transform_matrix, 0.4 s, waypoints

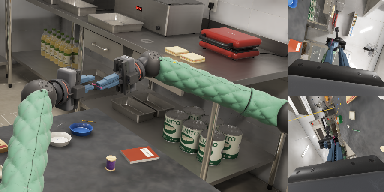R 937 -96 235, 11 98 -18, -5 -18 -98, 2. L 935 -45 254, 15 -99 -7, 3 -6 100, 18. Camera 70 817 709, 57 -74 -37, -76 -64 11
right matrix: 0.993 -0.053 0.108 0.937 -0.116 -0.180 0.977 -0.096 -0.032 -0.982 -0.185 0.235; gripper: 0.002
left matrix: 0.988 0.027 0.151 0.935 0.152 -0.065 -0.986 -0.045 -0.017 0.998 -0.068 0.254; gripper: 0.018

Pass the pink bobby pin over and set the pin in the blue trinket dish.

right matrix: 0.994 -0.028 0.105 0.914 -0.105 0.002 0.994 -0.106 -0.028 -1.000 -0.001 0.256; gripper: 0.000
left matrix: 0.988 0.024 0.151 0.937 0.151 -0.006 -0.989 -0.055 -0.023 1.000 -0.010 0.256
